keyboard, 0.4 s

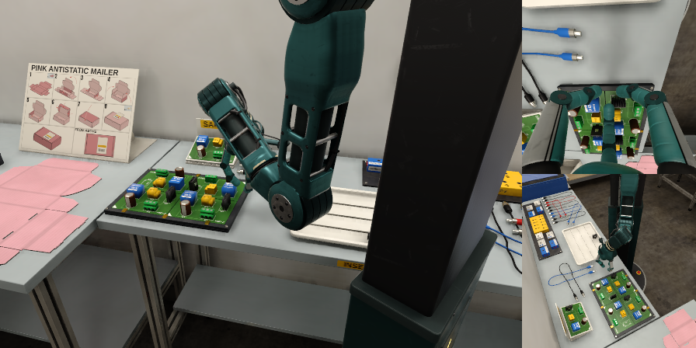R -41 450 767, -2 100 5, -72 2 -69, 27, tips 0 -22 152, 19 11 152, -19 11 152. Base. Camera 534, 0 49 87, 100 1 0

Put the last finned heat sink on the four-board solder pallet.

> d109 s46 k1 e17
